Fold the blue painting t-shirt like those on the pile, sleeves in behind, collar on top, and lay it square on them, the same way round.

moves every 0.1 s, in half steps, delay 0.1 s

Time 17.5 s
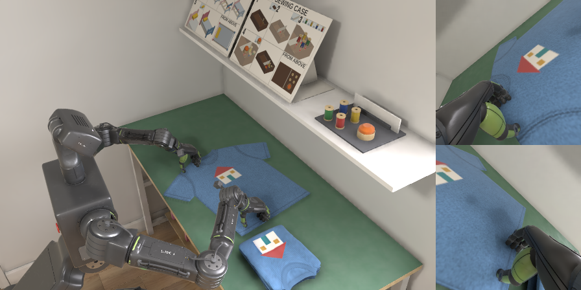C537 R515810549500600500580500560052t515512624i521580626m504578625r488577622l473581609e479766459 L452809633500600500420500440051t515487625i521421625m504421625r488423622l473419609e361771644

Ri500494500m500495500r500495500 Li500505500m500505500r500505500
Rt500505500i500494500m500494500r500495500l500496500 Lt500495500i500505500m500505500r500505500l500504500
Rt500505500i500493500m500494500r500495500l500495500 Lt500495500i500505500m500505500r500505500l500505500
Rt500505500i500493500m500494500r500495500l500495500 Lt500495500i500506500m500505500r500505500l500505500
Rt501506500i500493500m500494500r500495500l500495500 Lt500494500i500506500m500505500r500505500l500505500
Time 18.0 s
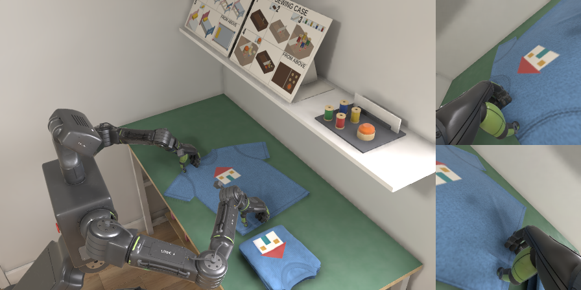C537 R515810549500600500580500560042t514515625i521572626m504572626r488570622l472574609e479766459 L453809633500600500420500440042t515483625i521425626m504427625r488430622l472426609e361771644

Rt501506499i500492499m500494499r500495500l500495500 Lt500494500i500506500m500505500r500505500l500505500
Rt500507499i500492499m500493499r500495500l500495500 Lt500493500i500507500m500505500r500505500l500505500
Ri500493499m500494499r500495500l500495500 Lt500493500i500507500m500505500r500505500l500505500
Rt500505500i500494500m500495500r500495500l500495500 Lt500492499i500508499m500505500r500506500l500505500
Rt500505500i500495500m500495500r500495500l500495500 Lt500492499i500509499m500506500r500506500l500505500
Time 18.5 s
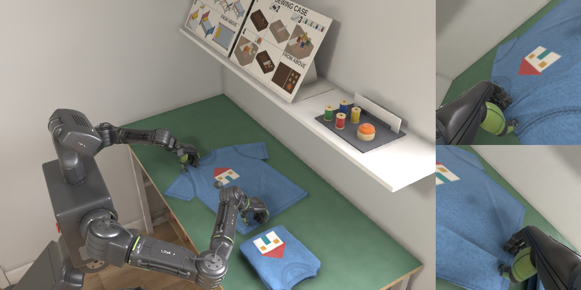C537 R515810549500600500580500560026t515522624i521562625m504564625r488562622l472566609e479766459 L453809633500600500420500440030t515477625i521431626m504434626r488438622l472434609e361771644

Ri500494500m500495500r500494500l500495500 Lt500493499i500508499m500506499r500506500l500505500
Rt500506500i500493500m500495500r500494500l500494500 Lt500494500i500507500m500506500r500506500l500505500
Rt500506500i500493500m500495500r500494500l500494500 Lt500495500i500507500m500506500r500506500l500506500
Rt500506500i500492499m500495500r500494500l500494500 Lt500495500i500507499m500505500r500506499l500506500
Rt500506500i500491498m500495500r500494500l501494500 Lt500494500i500509499m500506500r500506499l500506500
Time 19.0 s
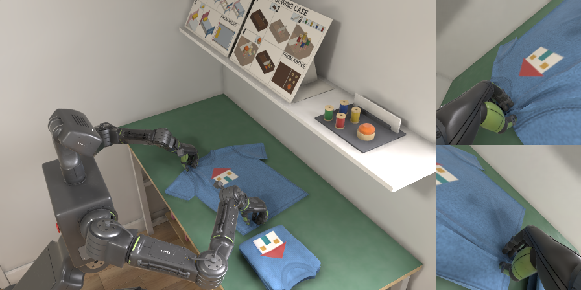C537 R515810549500600500580500560014t515527624i521556627m504557625r488553622l472557609e479766459 L453809633500600500420500440014t515469625i521439626m504441626r488447622l472442609e361771644

Rt500506500m500495500l501494500 Lt500494499i500508499m500506499l501506500
Rt500507500m500495500l501495500 Lt500493499i500506499m500506499l501505500
Rt500508500m500494500 Lt500493499i500507498m500507499
Rt500505499i499500500m500499499 Li500505499
Rt502519494i499492497m500496498 Lt500497499i500502499m501502499
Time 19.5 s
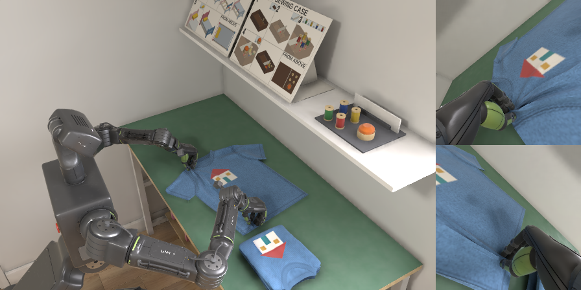C537 R515810548500600500580500560002t515531626i521548625m504549626r488547622l473549610e479766459 L453809633500600500420500440003t515465625i521447626m503447626r488453621l473450610e361771644

Rt503533487i498484493m501493496 Lt501482494i499509496m501506497
Rt505539481i497480490m501490495 Lt503469487i498517493m501509495
Lt504461480i498522490m501512494
Rt505538481m500491495 Lt504462480
hold
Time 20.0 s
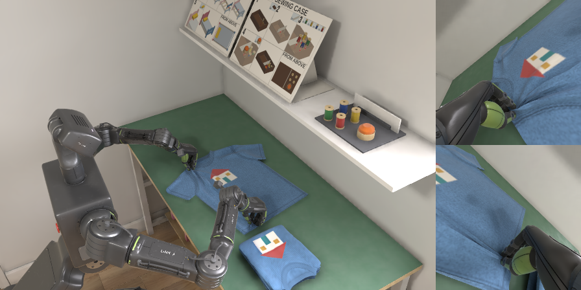C537 R515810548500600500580500560000t515535625i521547625m505547625r488547622l473549609e479766459 L453809633500600500420500440000t516462625i524448626m504448626r488453621l473451609e361771644

hold
hold
hold
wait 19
R500492500 L496494500
R498482499 L496484500
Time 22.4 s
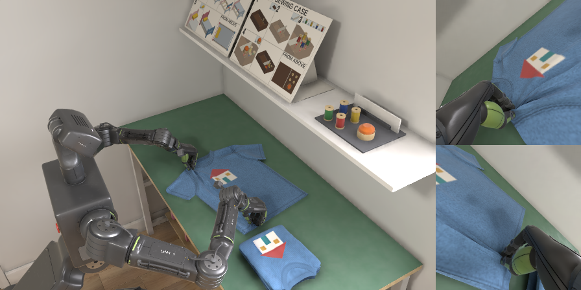C537 R515810548500600500580500560000t516536625i522547625m507548625r488547622l473549609e479766459 L453809632500600500420500440000t514461624i521447626m504448626r488453621l473451609e361771644

R498472499 L497474501
R498468496500502500500 L498468499
R494464494 L498466499
R491462495500502500500e504480500 L497462501500502500500
R493460496e505474499 L496458502
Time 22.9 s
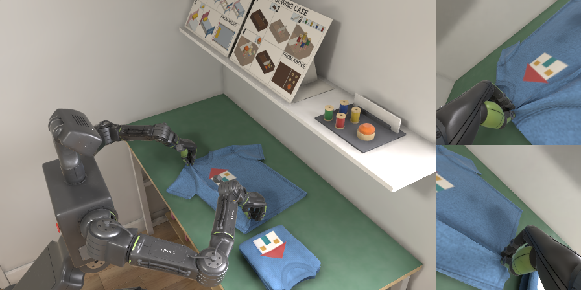C537 R514803548500600500581500559000t516536625i522548625m507548625r488547622l473549609e480763459 L452802633500600500420500440000t515461624i521447626m504449626r488453621l473451609e362769645

R490458497500502500500e504478500 L498456503500502500500
R489458496 L499458502500504500500
R489458496500504500500 L497458501
R491456495 L497456501500502500500
R491458495500502500500 L497456501500502500500
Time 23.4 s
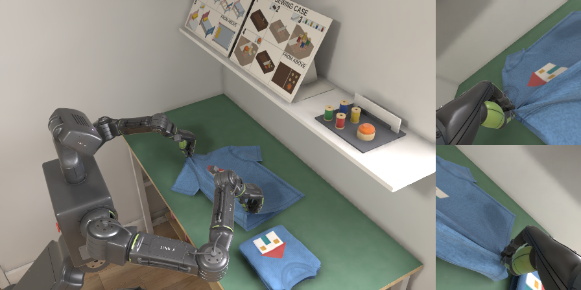C537 R512792547500600500582500557000t516536625i522548625m507548625r488547622l473549609e481757458 L452791633500600500418500442000t515461624i521447626m504449626r488453621l473451609e363765646

R491462495500502500500 L499460502
R491466495500502500500 L499468502502502501500
R493476496 L499476502
R497484498 L498484499500502500500
hold
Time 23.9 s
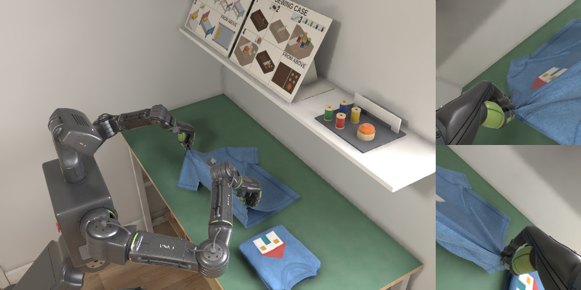C537 R510783547500600500583500556000t516536625i522548625m507548625r488547622l473549609e482754459 L452782634500600500417500444000t515461624i521447626m504449626r488453621l473451609e365762647

R498496499
hold
hold
hold
hold
